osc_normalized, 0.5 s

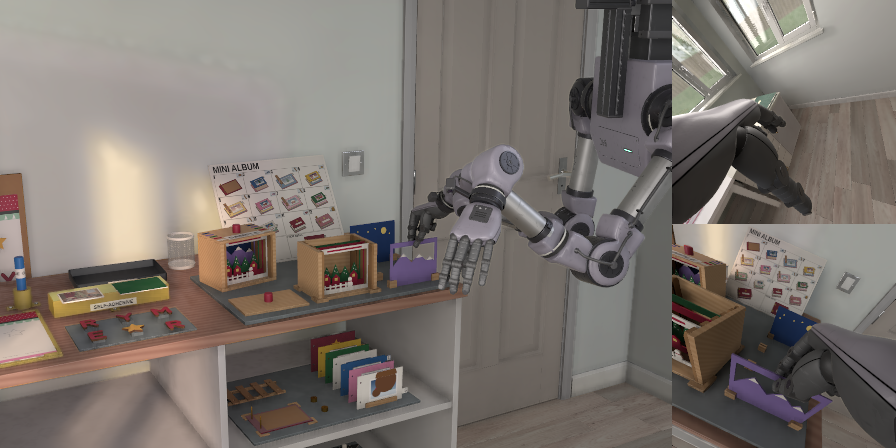R 458 -389 132, 30 1 -96, 35 -93 10, 0, tips 15 37 125, 21 53 126, 5 52 126, -11 40 66, -27 37 59. L 574 421 291, 15 3 -99, -52 -85 -10, 96, tips 15 12 123, 26 -105 124, 5 -106 125, -16 -106 122, -40 -102 103. Base. Camera 983 1776 747, -14 -96 -25, -99 14 0

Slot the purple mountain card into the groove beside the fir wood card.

[0.003, -0.001, 0.406, 0.000, 0.000, 0.000, 1.00, 0.006, 0.065, -0.024, 0.004, -0.031, -0.016, 0.000, -0.037, -0.020, 0.000, 0.000, -0.019, 0.002, 0.000, -0.013, 0.000, 0.000, 0.000, 0.000, 0.000, 0.000, -1.00, 0.000, 0.000, 0.000, 0.000, 0.000, 0.000, 0.000, 0.000, 0.000, 0.000, 0.000, 0.000, 0.000, 0.000, 0.000, 0.000, 0.000, 0.000]
